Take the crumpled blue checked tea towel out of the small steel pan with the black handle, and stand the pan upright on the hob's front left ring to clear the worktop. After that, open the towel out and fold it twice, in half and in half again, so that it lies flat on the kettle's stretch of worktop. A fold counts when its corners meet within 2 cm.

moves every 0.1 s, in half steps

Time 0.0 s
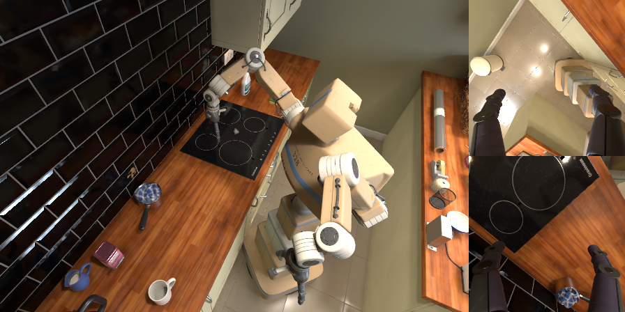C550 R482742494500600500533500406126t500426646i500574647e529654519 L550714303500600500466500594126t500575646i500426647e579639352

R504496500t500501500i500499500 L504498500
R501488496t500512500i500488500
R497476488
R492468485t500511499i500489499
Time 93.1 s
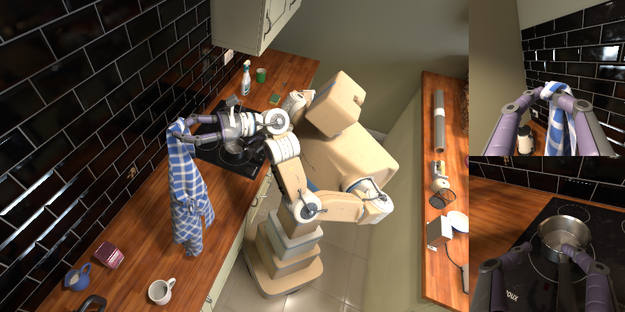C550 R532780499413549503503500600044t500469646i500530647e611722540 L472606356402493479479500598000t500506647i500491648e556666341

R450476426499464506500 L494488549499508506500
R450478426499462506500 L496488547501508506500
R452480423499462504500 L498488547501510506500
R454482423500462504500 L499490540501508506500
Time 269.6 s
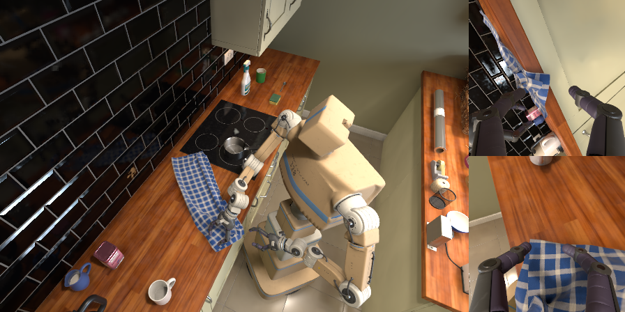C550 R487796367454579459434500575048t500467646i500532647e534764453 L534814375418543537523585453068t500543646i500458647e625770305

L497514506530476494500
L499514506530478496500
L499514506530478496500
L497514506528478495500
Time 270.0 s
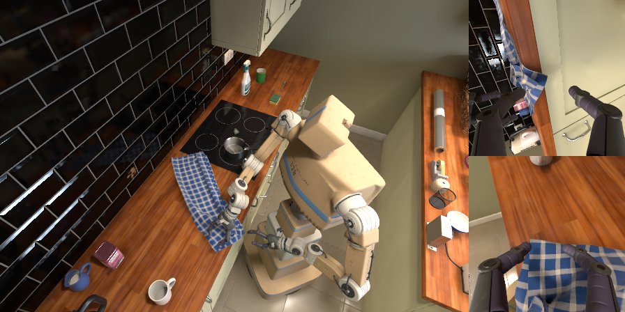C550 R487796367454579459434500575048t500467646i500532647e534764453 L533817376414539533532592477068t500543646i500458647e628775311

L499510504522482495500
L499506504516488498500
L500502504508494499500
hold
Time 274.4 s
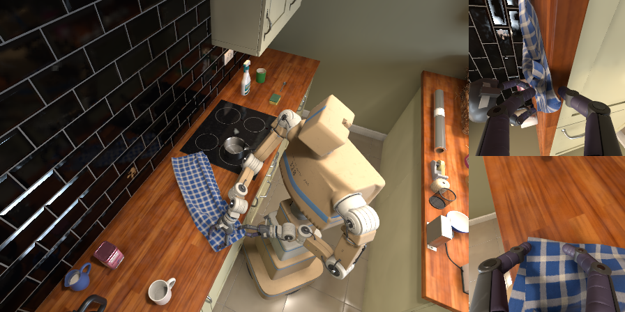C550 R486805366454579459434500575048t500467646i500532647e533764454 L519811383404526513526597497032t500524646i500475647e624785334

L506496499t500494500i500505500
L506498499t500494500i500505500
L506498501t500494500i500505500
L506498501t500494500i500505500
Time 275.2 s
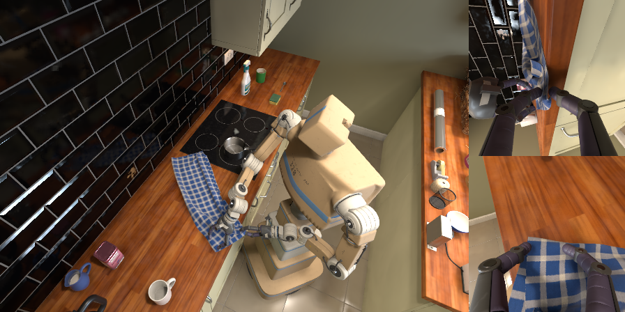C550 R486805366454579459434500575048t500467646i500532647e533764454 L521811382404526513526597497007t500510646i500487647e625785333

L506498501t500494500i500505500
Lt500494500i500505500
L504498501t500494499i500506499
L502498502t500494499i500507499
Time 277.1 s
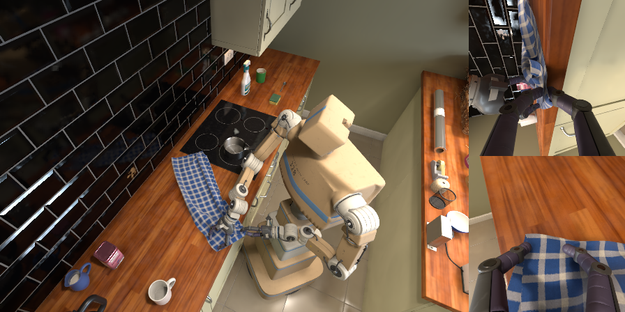C550 R487809367454579459434500575048t500467646i500532646e533765455 L522811382404526513526597497000t500505647i500489648e626785333

hold
R502502502
R502504502
hold
Ri500499500
Rt500500499
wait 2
Rt500504500i500495500
hold
Rt500504501
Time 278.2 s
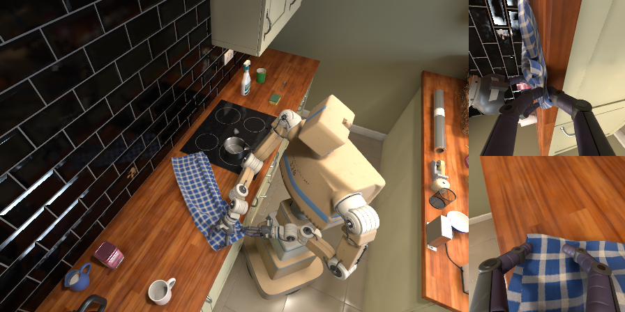C550 R487809367453578459434500575045t500470645i500532646e533765455 L522811382404526513526597497000t500505647i500489648e626785333

Rt500504501
Rt500504500
Rt500505500i500496500
R500504504502500500500t500505500i500496501
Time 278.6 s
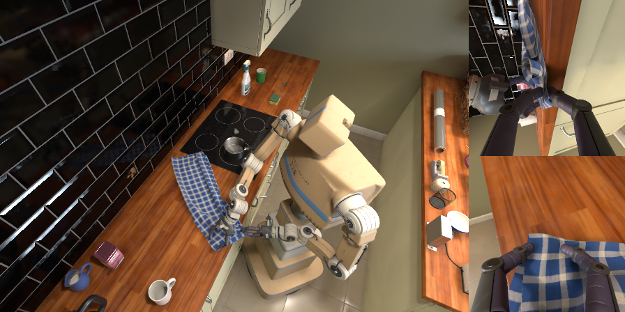C550 R487809367454578459434501575039t500473646i500529646e533765455 L522811382404526513526597497000t500505647i500489648e626785333

Rt500505500i500496500
Rt500505500i500495500
R500504502t500506500i500495500
Rt500506500i500495500
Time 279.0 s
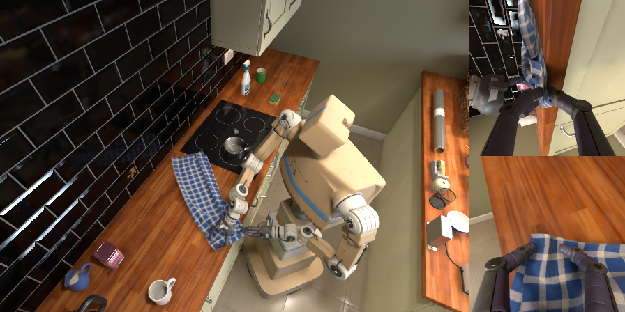C550 R487809367454579459434500575032t500477647i500526647e533765455 L522811382404526513526597497000t500505647i500489648e626785333

Rt500506500i500495500
Rt500506500i500495500
Rt500507499i500495500
Rt500507499i500494500
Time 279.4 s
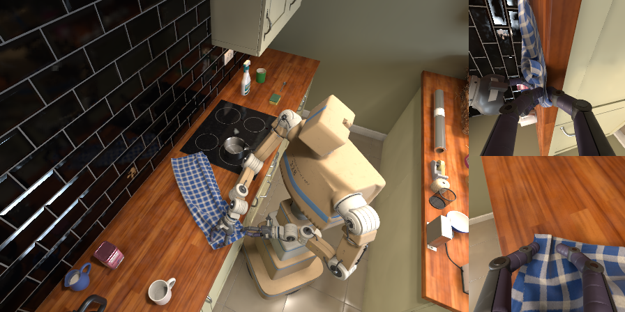C550 R487809367454579459434501575023t500482647i500522647e533765455 L522811382404526513526597497000t500505647i500489648e626785333

Rt500507499i500494500
Rt500506500i500494500
Rt500505500i500494500
R502502502t500505500i500494500
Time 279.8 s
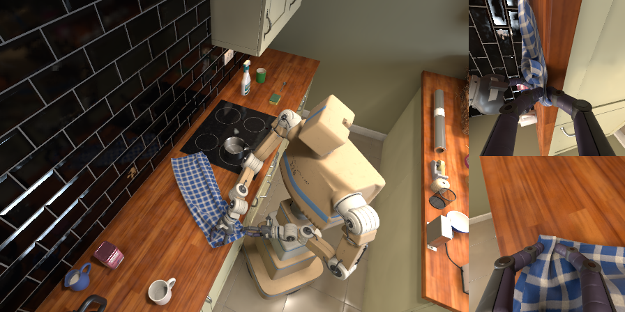C550 R486809367454579459434500575014t500488646i500519647e533765455 L522811382404526513526597497000t500505647i500489648e626785333

Rt500505500i500493499
Rt500505500i500493499
Rt500506500i500492499
Rt500506499
R502504502t500507499i500497499
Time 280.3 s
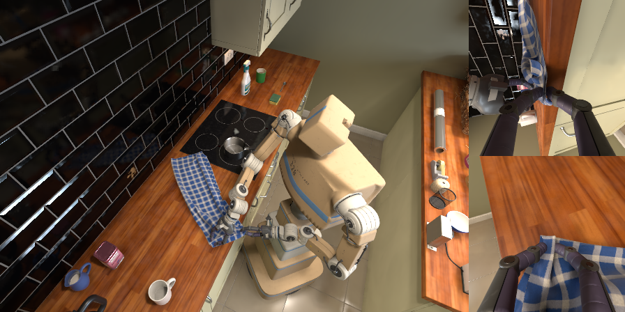C550 R487809367454579459434500575007t500493647i500517648e533765455 L522811382404526513526597497000t500505647i500489648e626785333

Rt500507497i500488496
Rt500516491i500474488
Rt500524485i500461478
R502502502t500524484i500461476
hold
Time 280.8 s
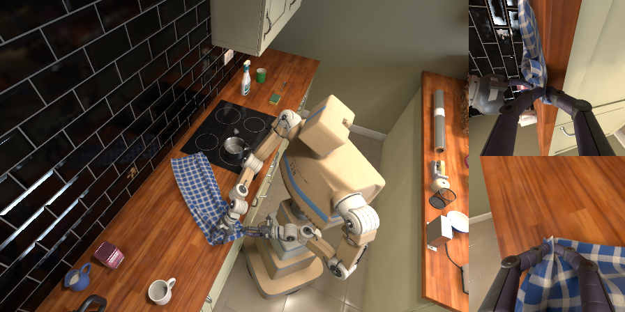C550 R487809367454579459434500575000t500498645i500515647e533765455 L522811382404526513526597497000t500505647i500489648e626785333

Rt500522486i500462477
hold
R502504502
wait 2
R498484498498500502500 L498478496494504503500
R491462495496500502500 L493458491486508504500
R489448491495500505500 L491448489482510504500
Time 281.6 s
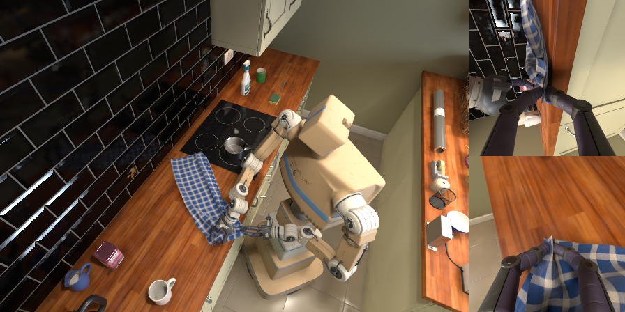C550 R486806367453578459434500575000t500498645i500514647e533765455 L521807381404525514524597492000t500505647i500489648e625784331

R491446491495500505500t500517490i500469484 L489446489482510504500
R491444491495500507500t500511494i500478490 L491444491482512504500
R489444491495500507500t500510495i500480492 L491444489483512506500
R489444491495500507500 L491446489483512506500e475484461
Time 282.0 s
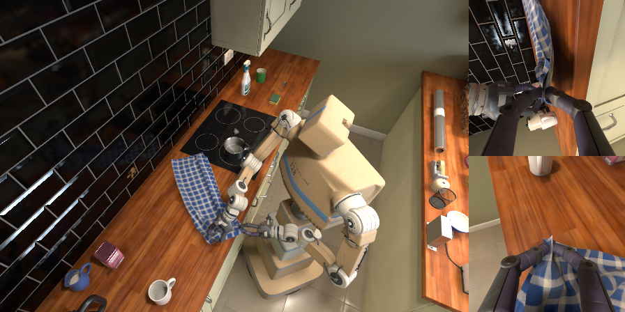C550 R483795364450574456434500575001t500497645i500514647e532763453 L518796379405524519520595478000t500505647i500489648e622781324

R489442491493500507500 L490442487481510506500e473482461
R489434489493498507500 L490436485475510507500
R489426489491498509500e485476490 L490426481471512510500
R488422487489498511500 L489422479469512512500
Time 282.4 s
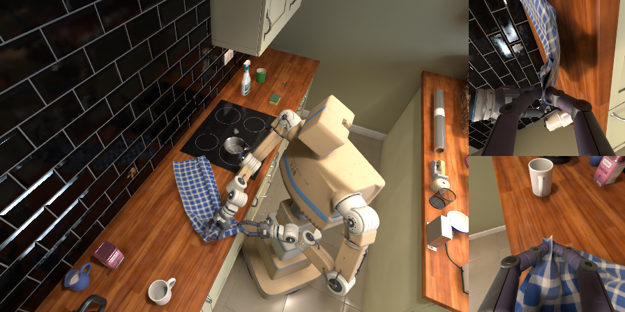C550 R480781362446569452433500574001t500497645i500514647e530760452 L516783375405523522512591460000t500505647i500489648e617777316

R488422485489498511500 L491420479469512514500
R488422485491498509500 L491420479467512514500
R488420485491498509500 L491418479467512512500
R488420487489496511500 L491420479467512512500
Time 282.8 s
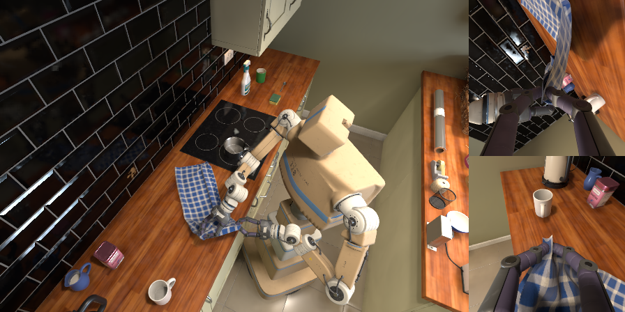C550 R477765358442562446432500573001t500497645i500514647e528755449 L513767370405520526500580440000t500505647i500489648e611770306

R488420487489496511500 L491418479467514512500
R487420490489498511500e482466488 L492420481469514512500
R485420490489498511500e480460488 L490418481469512512500
R481422492491500511500t500512494i500479490 L488422483469510512500
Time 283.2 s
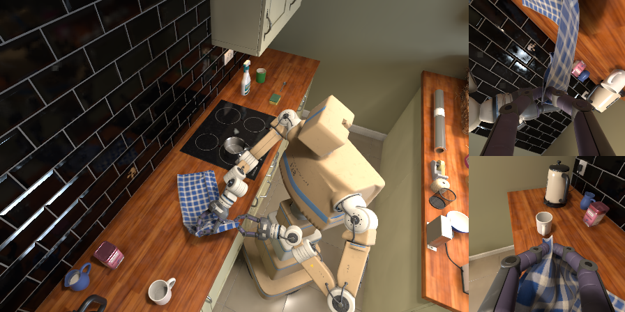C550 R474749355439553441430500572001t500497645i500514647e525749447 L511751365406517530488564424000t500505647i500489648e604754294

R479424496491502509500t500514492i500475488 L486424484467510512500
R480428498491504509500t500513493i500477489 L484428486469508510500
R478430501489504509500t500514492i500475488 L482430486471504510500
R474432505489506509500t500516491i500472486 L480432488471502510500e468412486
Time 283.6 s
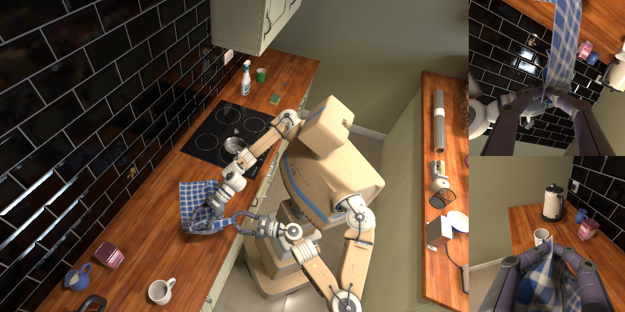C550 R470734353435545439432500573001t500497645i500514647e522742445 L507736361406516530479544413000t500505647i500489648e597735287

R473432507491506511500t500519489i500469483 L478430489471504510500e473414493
R469432508491506511500t500521487i500466480 L476428489471504510500e476424499
R469436508491506509500t500523485i500463477 L475434491471502508500e474438505
R469442510493508509500t500523486 L473442495475500507500
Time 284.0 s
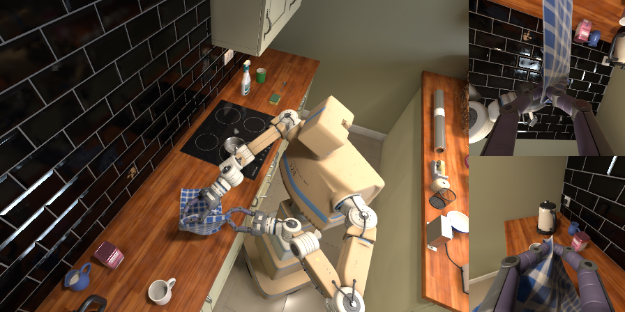C550 R463720354429537440435500576000t500497645i500514647e519735444 L501722358405515528476524406000t500505647i500489648e591720286

R467450512495510507500 L472448499478500505500
R467462514495510507500 L472458501484500502500
R465464514495510507500 L470462504486498502500
R464466515497512506500 L468466504486498502500
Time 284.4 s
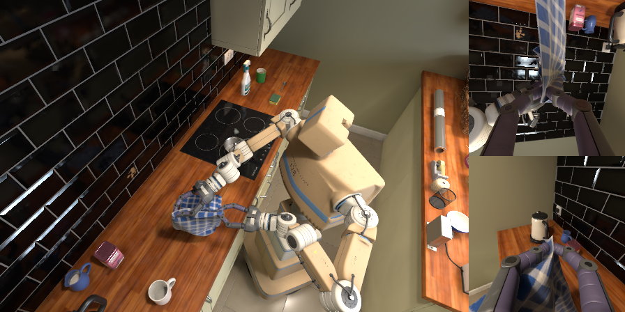C550 R456711356424531444441500580000t500497645i500514647e517728445 L494713357405516526476511404000t500505647i500489648e586712289

R464468517497512504500 L467468506486498502500
R466470516497510504500 L468470506486498502500
R470474516497508504500 L472472505488498501500
R481482510498506502500 L485482506492498501500
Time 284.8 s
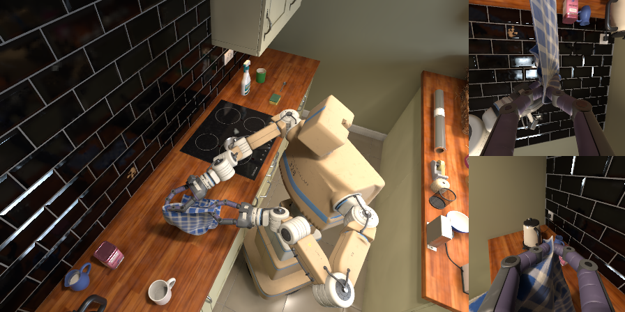C550 R449705359419528449447500585000t500497645i500514647e516723445 L487707356404517522478502403000t500505647i500489648e581707293

R493492507
hold
hold
hold
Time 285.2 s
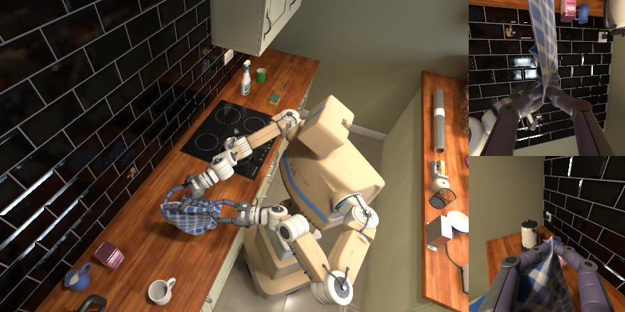C550 R448704359418528450448500585000t500497645i500514647e516721444 L486706356404517521478500402000t500505647i500489648e580706294

hold
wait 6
R499500504
R497500504
R495500505
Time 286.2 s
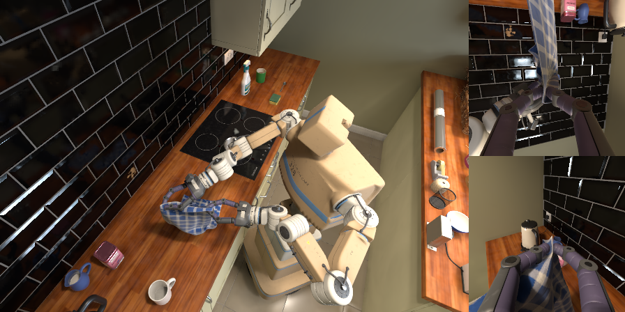C550 R448705359418528450448500585000t500497645i500514647e516721444 L486706356404517521478500402000t500505647i500489648e580706294

R495500505
R493498505
R493498505
R493500505
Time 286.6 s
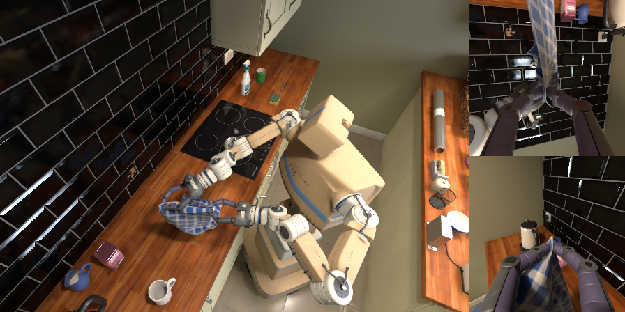C550 R446704359418528450448500585000t500497645i500514647e516721444 L486706356404517521478500402000t500505647i500489648e580706294

R493500505
R493500507
R491500507
R491500507
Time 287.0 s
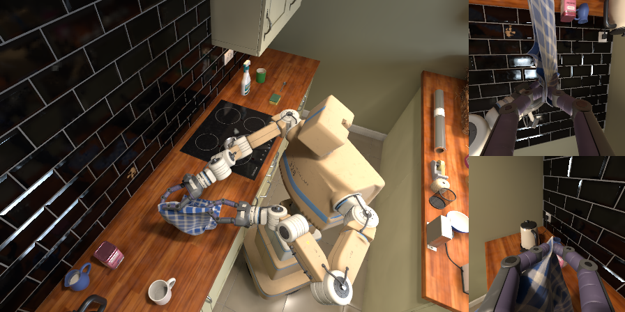C550 R445704359418528450448500585000t500497645i500514647e516720444 L486706356404517521479500402000t500505647i500489648e580706294

R502498504 L502496504500500500500
hold
hold
hold
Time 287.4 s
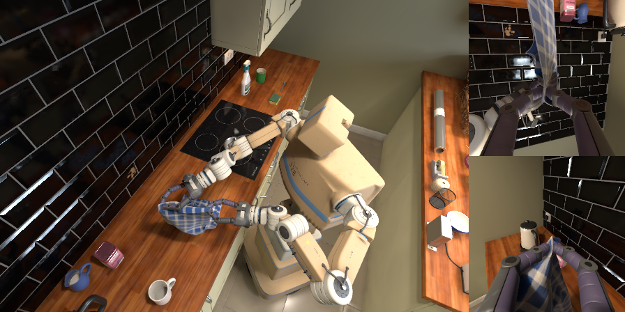C550 R446704359418528450448500585000t500497645i500514647e516720444 L486706356404517521479500402000t500505647i500489648e580706294

R501500506
hold
hold
hold
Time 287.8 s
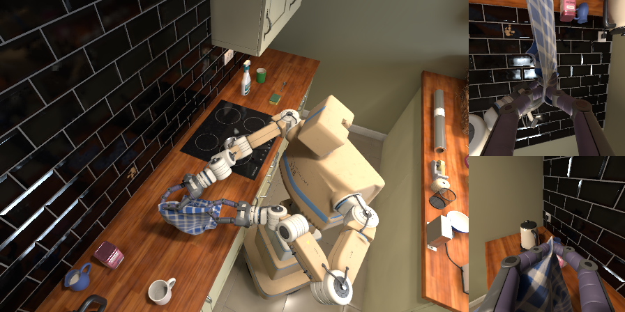C550 R446704359418528450448500585000t500497645i500514647e516721444 L486706356404517521479500402000t500505647i500489648e580706294

hold
hold
hold
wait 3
R499502504
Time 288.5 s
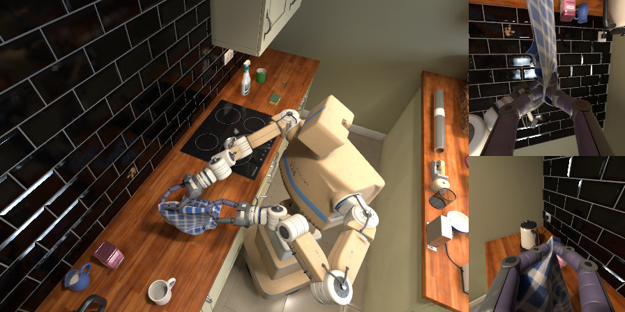C550 R446704359418528450448500585000t500497645i500514647e516721444 L486706356404517521479500402000t500505647i500489648e580706294

R495502505
R493502505
R493500505
R493500505
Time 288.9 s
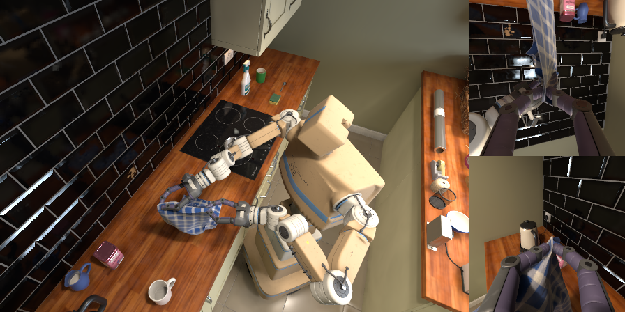C550 R445704359418528450448500585000t500497645i500514647e516720444 L485706356404517521479500402000t500505647i500489648e580706294

R491500507
R489500507
R487500508
R487500508
